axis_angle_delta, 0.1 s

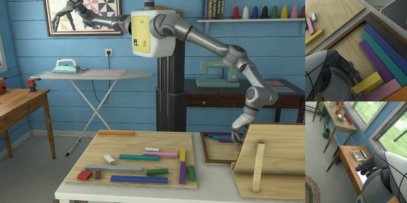R 495 -329 548, 0 0 -100, 100 0 0, 104, tips 9 -10 133, 25 112 135, 7 113 135, -11 113 131. L 8 752 48, -29 23 -93, -73 57 37, 19, tips 16 -33 134, 26 -68 136, 6 -69 135, -11 -45 65. Base. Camera 948 1423 604, -51 -80 -31, -84 54 -2

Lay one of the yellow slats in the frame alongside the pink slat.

right position: 0.0 0.0 0.0
left position: 0.1 0.1 -0.3; rotation: 0.98 0.18 0.00 0.5; gripper: 0.4; thumb: -0.1 -0.3 -0.1; index: 0.0 0.2 0.0; middle: 0.0 0.1 -0.1; ring: 0.0 0.0 0.0
base: 0.0 0.0 0.0
